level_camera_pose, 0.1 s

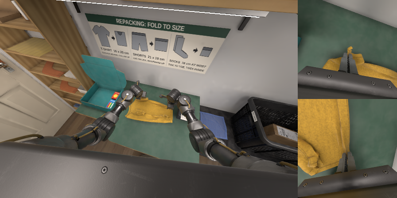R 175 733 446, 4 98 20, 20 -20 96, 4. L -67 707 538, 10 88 46, 98 0 -21, 3. Base. Head 6 54. Camera 768, 0 81 58, 100 0 0
R544683361504598520520480596004 L483677384510588546598500479003 B500500500 E500500

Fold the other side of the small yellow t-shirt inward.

R543682360506596527520472594006 L482674379511583554598500479000 E501500
